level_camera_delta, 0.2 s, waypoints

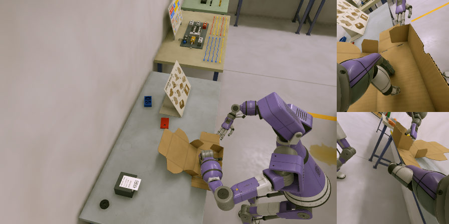R 481 1466 1233, -5 100 -7, -62 -8 -78, 42, tips 57 91 69, 27 143 97, 5 153 103, -18 144 97. L 276 1399 891, 7 98 -20, 5 -20 -98, 43, tips 15 -18 125, 20 -76 125, 4 -76 125, -12 -77 121. Base. Camera 2202, 1 71 71, 100 -2 0

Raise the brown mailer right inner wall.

R499501500500500500499t499500500i500500500m500502497r500500500 L501510496497500498508t499500500i500499500m500485504r500500500 B500500500
